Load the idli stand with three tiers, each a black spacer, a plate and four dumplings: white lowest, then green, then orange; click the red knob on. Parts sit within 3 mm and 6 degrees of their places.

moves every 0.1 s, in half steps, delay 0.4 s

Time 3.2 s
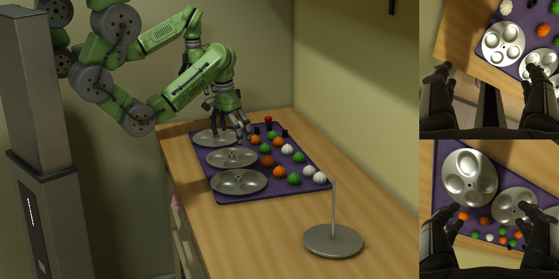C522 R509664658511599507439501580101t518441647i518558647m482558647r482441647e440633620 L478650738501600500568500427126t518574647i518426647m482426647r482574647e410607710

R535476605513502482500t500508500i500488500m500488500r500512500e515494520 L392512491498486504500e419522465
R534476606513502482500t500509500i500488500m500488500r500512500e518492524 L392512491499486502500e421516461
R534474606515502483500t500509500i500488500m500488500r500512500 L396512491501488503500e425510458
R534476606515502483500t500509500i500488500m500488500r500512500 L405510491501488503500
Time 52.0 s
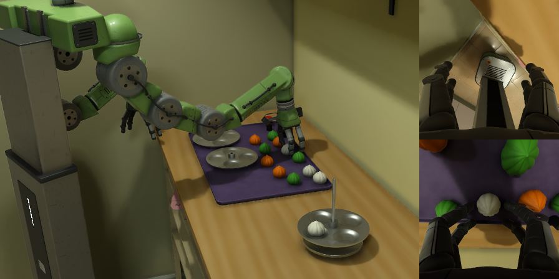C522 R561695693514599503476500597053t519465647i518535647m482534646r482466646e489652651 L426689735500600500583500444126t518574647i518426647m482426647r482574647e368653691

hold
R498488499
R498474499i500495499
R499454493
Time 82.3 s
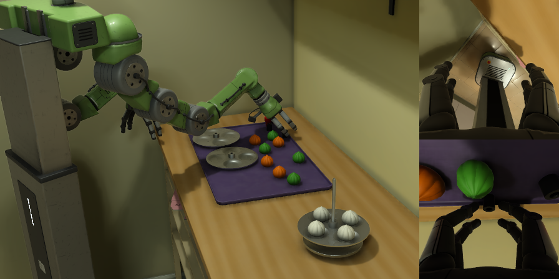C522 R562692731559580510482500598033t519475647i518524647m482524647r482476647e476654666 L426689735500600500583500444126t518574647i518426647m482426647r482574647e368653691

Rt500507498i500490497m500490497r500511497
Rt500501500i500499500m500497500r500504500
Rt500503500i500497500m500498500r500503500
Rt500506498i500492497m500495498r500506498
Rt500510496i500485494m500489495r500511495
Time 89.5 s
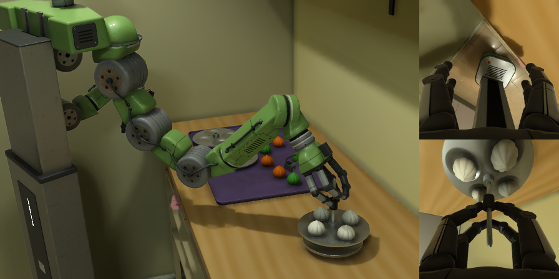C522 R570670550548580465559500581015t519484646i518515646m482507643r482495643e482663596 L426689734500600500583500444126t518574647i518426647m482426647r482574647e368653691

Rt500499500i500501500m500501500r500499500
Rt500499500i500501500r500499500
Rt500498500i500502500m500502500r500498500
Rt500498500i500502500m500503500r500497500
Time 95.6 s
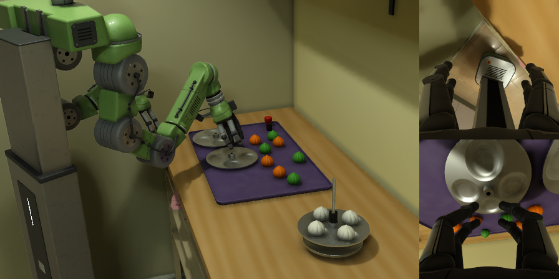C522 R512684685537593496510500599034t519475647i518525647m482525647r482475647e449667636 L426689735500600500583500444126t518574647i518426647m482426647r482574647e368652691

hold
hold
hold
Rt500506500i500494500m500494500r500506500
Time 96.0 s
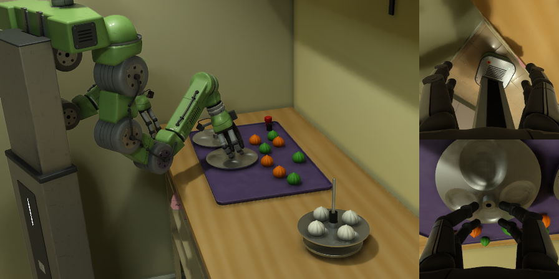C522 R512692685537593496511500599034t519475647i518525647m482525647r482475647e447671634 L426689735500600500583500444126t518574647i518426647m482426647r482574647e368652691

Rt500512500i500489500m500488500r500511500
Rt500503499i500496499m500496499r500504499
Rt500506498i500490497m500490497r500510497
Rt500505497i500491496m500492496r500508497
Rt500506498i500491497m500492498
R498490499t500506498
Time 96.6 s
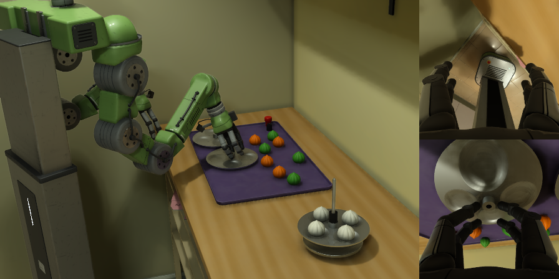C522 R512692685537593496510500599024t519480647i518521647m482521647r482479647e447671634 L426689735500600500583500444126t518574647i518426647m482426647r482574647e368652691

R498472499i500492498
R503450493r500501500
R508430482i500491498r500501500
R518420466500498500500
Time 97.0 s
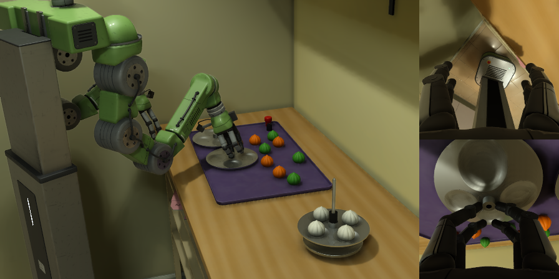C522 R512692685537593496511500599019t519482646i518518646m482511644r482488644e447671634 L426689735500600500583500444126t518574647i518426647m482426647r482574647e368652691

R528422449500494500500
R537428431500490500500
R544434419498488499500
R549442410498484499500
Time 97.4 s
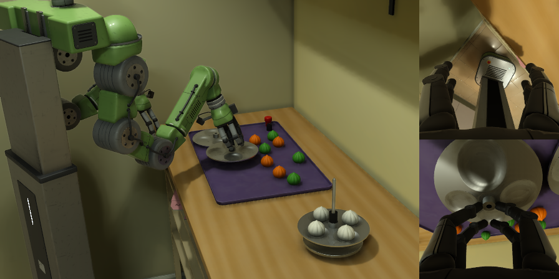C522 R513684683537593496510500599019t519483646i518517646m482509644r482490644e449667635 L426689735500600500583500444126t518574647i518426647m482426647r482574647e368652691

R552448407500482500500
R553452406500482500500
R552452407498482499500
R550452407498482499500e517452473 Le500502500
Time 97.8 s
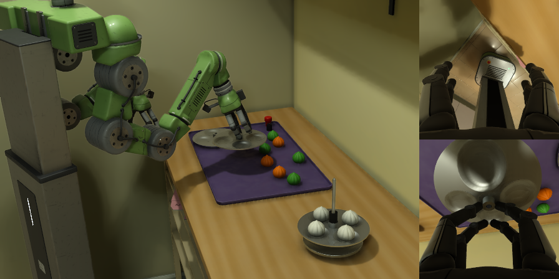C522 R520669671537593499504500600018t519482646i518517646m482509644r482490644e451658632 L426689735500600500583500444126t518574647i518426647m482426647r482574647e368652691

R551452405499482497500
R551452405499484497500
R551456405498484499500e550468473 Le500504500
R554454404498482499500
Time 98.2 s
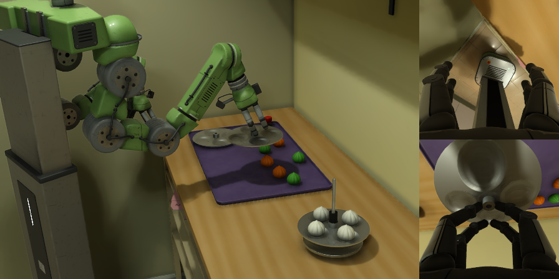C522 R532659652537593504491499600018t519482646i518517646m482509644r482490644e456652626 L426689735500600500583500444126t518574647i518426647m482426647r482574647e368652691

R554460404500482500500
R553466401501486498500
R553470401499490497500
R552478403
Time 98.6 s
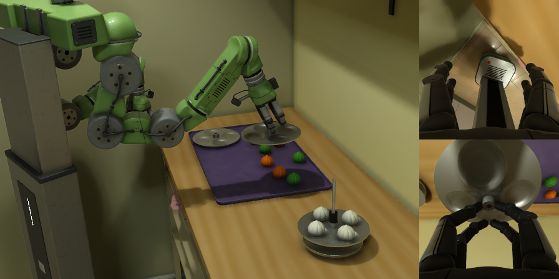C522 R542650632536593508478500598018t519482646i518517646m482509644r482490644e463642620 L426689735500600500583500444126t518574647i518426647m482426647r482574647e368652691

R549486408
R543494423
R531498444
R516498470
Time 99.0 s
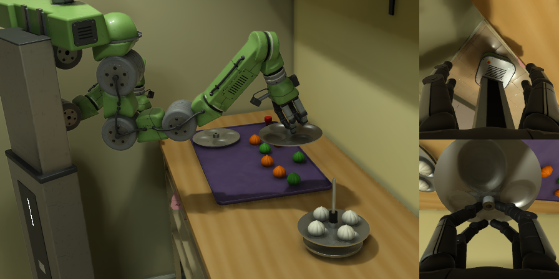C522 R554643612535593513468499595018t519482646i518517646m482509644r482490644e474634612 L426689735500600500583500444126t518574647i518426647m482426647r482574647e368653691

R503498488
hold
hold
hold
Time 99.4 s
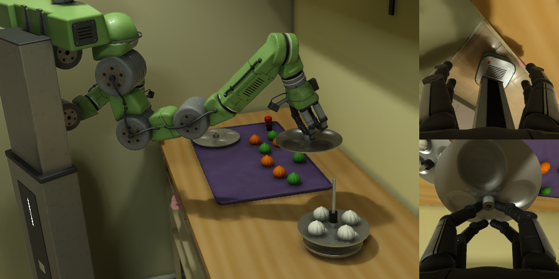C522 R563641596535593513467499594018t519482646i518517646m482509644r482490644e483630604 L426689734500600500583500444126t518574647i518426647m482426647r482574647e368653691

hold
hold
R496496503
hold
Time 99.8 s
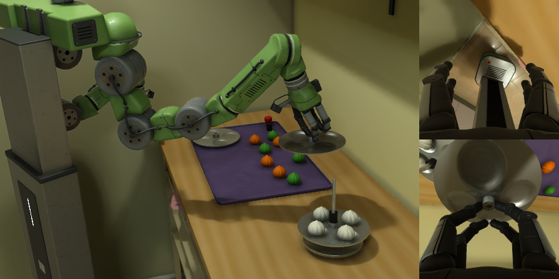C522 R564641594536593512468500595018t519482646i518517646m482509644r482490644e483631603 L426689735500600500583500444126t518574647i518426647m482426647r482574647e368653691

hold
hold
R499498484
R503498461
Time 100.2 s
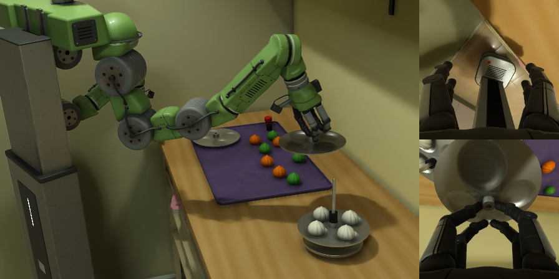C522 R564642594536593512468500595018t519482646i518517646m482509644r482490644e483631603 L426689734500600500583500444126t518574647i518426647m482426647r482574647e368653691

R507498433500502500500
R511496410
R514498394500504500500
R514498390
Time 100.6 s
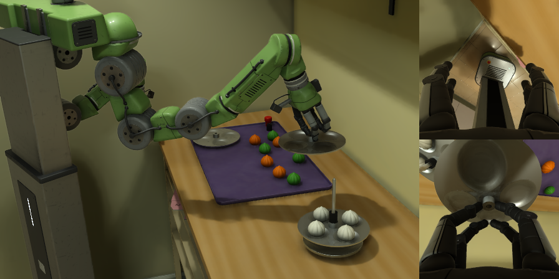C522 R564642594536593512468500595018t519482646i518517646m482509644r482490644e483631603 L426689735500600500583500444126t518574647i518426647m482426647r482574647e368653691

R512498393498504499500
R512498404499504497500
R509500425
R505504447
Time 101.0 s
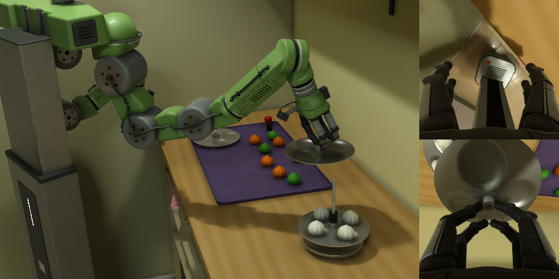C522 R567642577535593512469500595018t519482646i518517646m482509644r482490644e487628594 L426689734500600500583500444126t518574647i518426647m482426647r482574647e368653691

R503512470
R500520487
R497520496
R496518498
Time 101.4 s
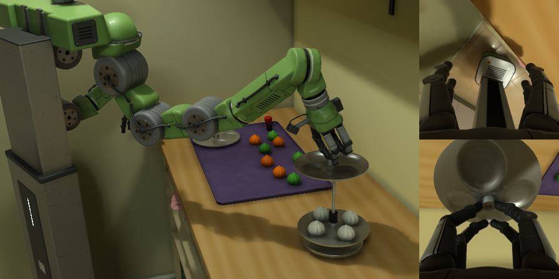C522 R570642557536593512471499596018t519482646i518517646m482509644r482490644e491624583 L426689734500600500583500444126t518574647i518426647m482426647r482574647e368653691

R497516501
R496520500
R496534500
R497548501
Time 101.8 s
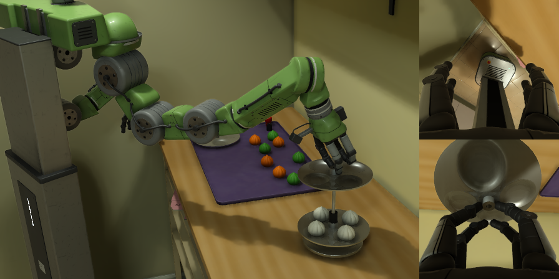C522 R571647553536593511471500596018t519482646i518517646m482509644r482490644e491625581 L426689734500600500583500444126t518574647i518426647m482426647r482574647e368653691

R497566501
R497570501t500506499i500490496m500499500r500501500
R496562500
R497542501
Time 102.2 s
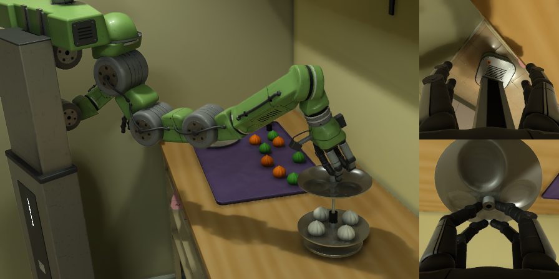C522 R571652552536593511471500596018t519483646i518517646m482509644r482490644e490629582 L426689734500600500583500444126t518574647i518426647m482426647r482574647e368653691

R497520501
hold
hold
hold
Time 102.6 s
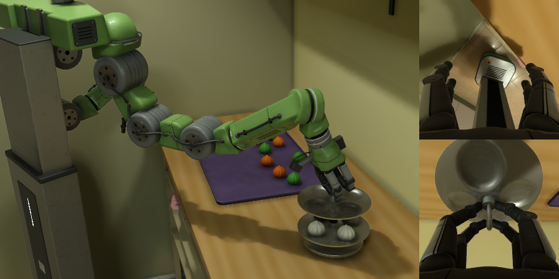C522 R571666553536593511471500596018t519482647i518517646m482508644r482491644e488638583 L426689734500600500583500444126t518574647i518426647m482426647r482574647e368653691

hold
hold
R496496498
hold
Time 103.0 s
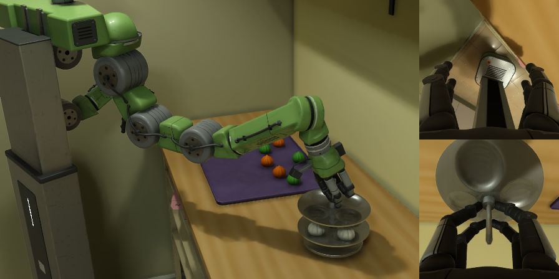C522 R571669553536593511471500596018t519482647i518517646m482508644r482491644e488639584 L426689734500600500583500444126t518574647i518426647m482426647r482574647e368653691

hold
hold
R497500501
R497504501500502500500
R497506501
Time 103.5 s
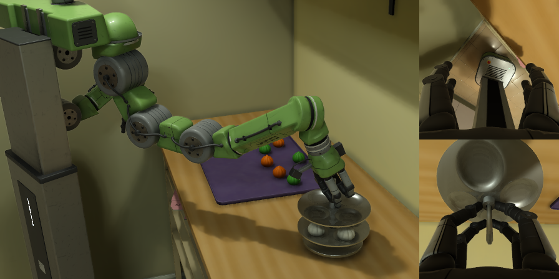C522 R571669553536593511471500596018t519483647i518517646m482508644r482491644e488639584 L426689734500600500583500444126t518574647i518426647m482426647r482574647e368653691

R497506501t500505498i500493498
Rt500502499i500498499
Rt500499500i500501500m500501500r500499500
Rt500499500i500501500m500502500r500498500
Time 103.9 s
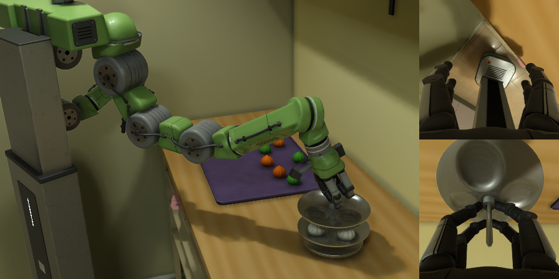C522 R571669553536593511472500596018t519482647i518517646m482508644r482491644e487640584 L426689734500600500583500444126t518574647i518426647m482426647r482574647e368653691

Rt500498500i500502500m500503500r500497500
Rt500497500i500502500m500503500r500497500
Rt500495500i500505500m500508501r500492501
Rm500511502r500490502
